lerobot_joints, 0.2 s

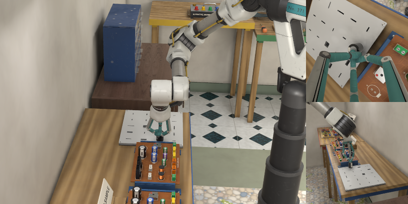R joints 9 54 -42 118 45 -113 2, 290 -405 46, -34 -34 -88, 62 62 -48, 10, tips 0 7 192, -16 4 191, -2 -10 194. Torso joints 523. Base. Camera 1445 790 1033, -61 -65 -45, -74 67 2
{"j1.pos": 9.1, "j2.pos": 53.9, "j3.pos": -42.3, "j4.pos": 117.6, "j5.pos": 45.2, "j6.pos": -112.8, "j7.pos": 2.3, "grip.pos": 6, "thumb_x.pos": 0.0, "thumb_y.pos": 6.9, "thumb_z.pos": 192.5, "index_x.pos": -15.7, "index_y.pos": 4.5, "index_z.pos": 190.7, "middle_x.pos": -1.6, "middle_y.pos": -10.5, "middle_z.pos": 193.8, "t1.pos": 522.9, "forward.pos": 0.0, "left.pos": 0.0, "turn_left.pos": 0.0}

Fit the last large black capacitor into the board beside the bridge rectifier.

{"j1.pos": 8.9, "j2.pos": 54.0, "j3.pos": -42.4, "j4.pos": 117.3, "j5.pos": 45.1, "j6.pos": -112.7, "j7.pos": 2.2, "grip.pos": 7, "thumb_x.pos": 0.0, "thumb_y.pos": -13.1, "thumb_z.pos": 198.5, "index_x.pos": 8.2, "index_y.pos": 4.4, "index_z.pos": 197.8, "middle_x.pos": -14.1, "middle_y.pos": 7.9, "middle_z.pos": 198.8, "t1.pos": 522.8, "forward.pos": 0.0, "left.pos": 0.1, "turn_left.pos": 0.0}
